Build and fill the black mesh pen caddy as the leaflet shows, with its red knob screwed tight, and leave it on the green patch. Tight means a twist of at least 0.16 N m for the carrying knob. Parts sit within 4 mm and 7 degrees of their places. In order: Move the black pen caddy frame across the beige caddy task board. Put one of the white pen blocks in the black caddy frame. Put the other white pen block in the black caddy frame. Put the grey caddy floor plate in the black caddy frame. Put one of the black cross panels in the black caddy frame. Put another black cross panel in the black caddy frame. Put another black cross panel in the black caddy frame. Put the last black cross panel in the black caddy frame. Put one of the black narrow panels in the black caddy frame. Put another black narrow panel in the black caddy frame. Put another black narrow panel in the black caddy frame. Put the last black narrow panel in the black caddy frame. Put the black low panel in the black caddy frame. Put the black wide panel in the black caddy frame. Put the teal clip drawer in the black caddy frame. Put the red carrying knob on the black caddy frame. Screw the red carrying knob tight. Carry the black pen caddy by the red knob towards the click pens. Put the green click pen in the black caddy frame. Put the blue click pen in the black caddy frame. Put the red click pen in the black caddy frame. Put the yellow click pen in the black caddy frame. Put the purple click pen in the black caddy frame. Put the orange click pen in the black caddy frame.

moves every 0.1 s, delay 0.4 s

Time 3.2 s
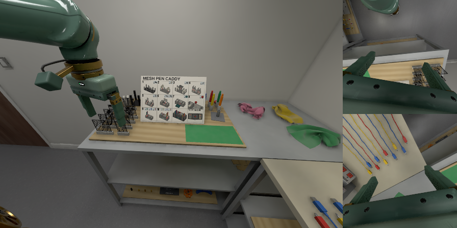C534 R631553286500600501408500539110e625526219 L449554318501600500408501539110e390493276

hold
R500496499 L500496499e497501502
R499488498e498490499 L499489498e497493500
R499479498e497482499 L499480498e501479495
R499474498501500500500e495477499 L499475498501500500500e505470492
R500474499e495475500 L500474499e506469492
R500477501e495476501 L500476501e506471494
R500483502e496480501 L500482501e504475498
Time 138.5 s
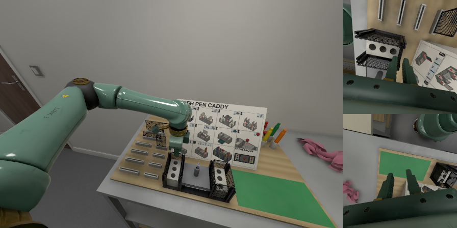C534 R609571280500600500402500479029e627524211 L503606332501600500521500598013e431536328

L469504542500500501500
L475508534501500501500
L483512523
L492509511
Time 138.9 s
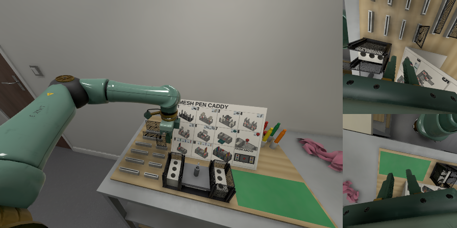C534 R609571280500600500402500479029e627524211 L492602347501600499521501598023e423537326

L497503503
hold
hold
L501513500
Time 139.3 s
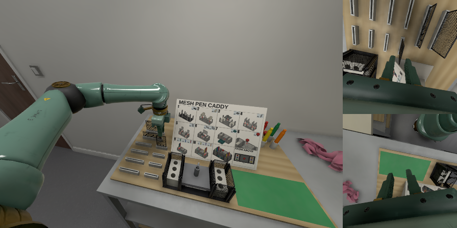C534 R609571280500600500402500479029e627524211 L484606358500600499521501598023e420540326

L501526500
L500528500
L500521499
L500511499
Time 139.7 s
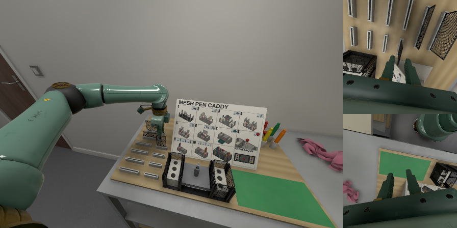C534 R609571280500600500402500479029e627524211 L484607358500600500521500598023e420541326

L500504499
hold
hold
L500499500500500500477
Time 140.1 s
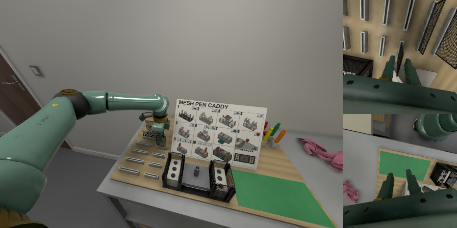C534 R609571280500600500402500479029e627524211 L484618358500600500521500598023e421546326

hold
hold
hold
hold
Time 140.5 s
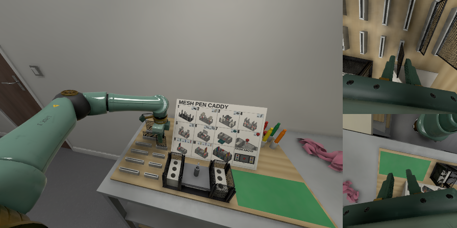C534 R609571280500600500402500479029e627524211 L484618358500600500521500598021e421547326

hold
L500486499
L500472499e498483499
L501462495e497477498
L502460489e496477497
L506463476500500500500e495478496
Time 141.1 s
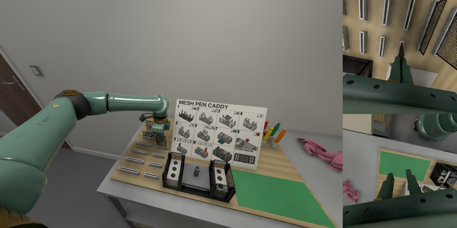C534 R609571280500600500402500479029e627524211 L484617358500600500521501598002e421547326

L510467465e497478496
L511468461e499477496
L511467461
L512470459
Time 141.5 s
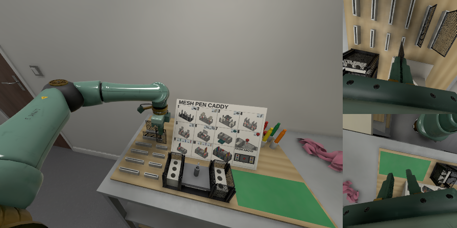C534 R609572280500600500402500479029e627524211 L485602355500600500521500598002e419539326

L513476455
L514485452
L515493450500500500500
L514502450
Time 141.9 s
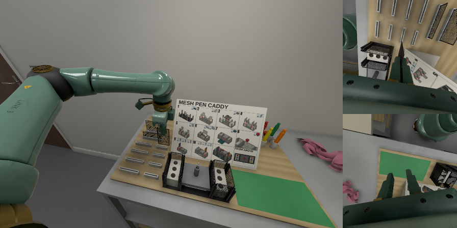C534 R609572280500600500402500479029e627524211 L490588339500600501521499598002e418529324

L513508453
L510515465
L506519479
L502514490
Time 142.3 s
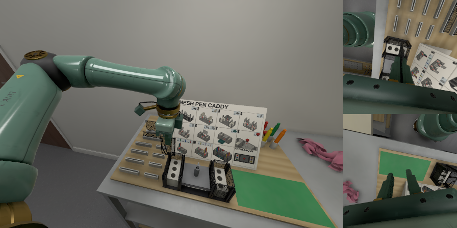C534 R609572280500600500402500479029e627524211 L496583317500600501521499598002e424520322

L501505497
hold
L500500499
hold
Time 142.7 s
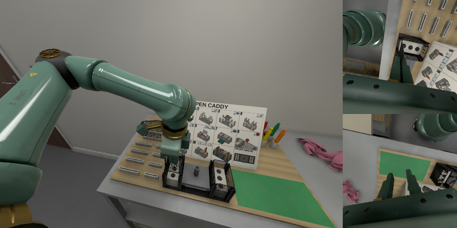C534 R609572280500600500402500479029e627524211 L499589307499600501521499598002e430520324

L498504500499500499500
L497509500498500499500
L498514500
L499518500
L500527499
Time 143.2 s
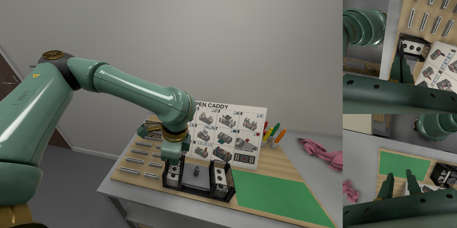C534 R609571280500600500402500479029e627524211 L499590306500600500521500598002e430522324

L500536498
L500541499
L500539499
L500529498
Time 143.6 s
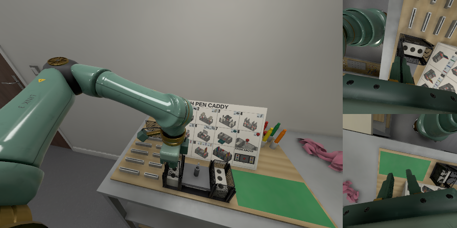C534 R609572280500600500402500479029e627524211 L499597307501600499521501598002e430527326

L500518498
L500508498
hold
hold
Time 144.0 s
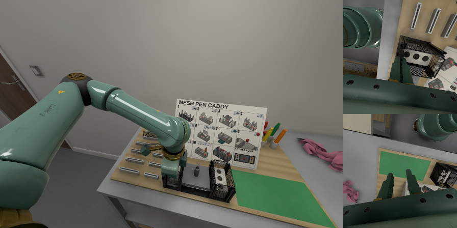C534 R609571280500600500402500479029e627524211 L499613306500600499521501598002e432538328

L500502498499501499511
hold
hold
hold
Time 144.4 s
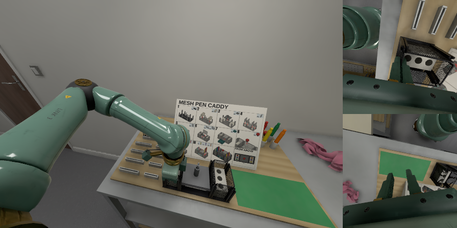C534 R609572280500600500402500479029e627524211 L499616307500600499521501598002e433539328

hold
hold
hold
L500484500
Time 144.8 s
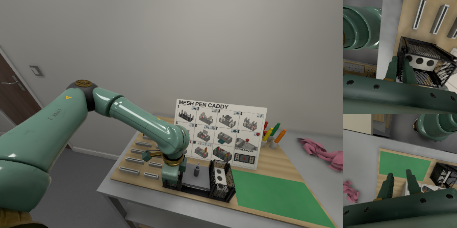C534 R609571280500600500402500479029e627524211 L499617306501600498522501598013e432540328

L499469502
L496465509
L491471518500499501500
L485486531
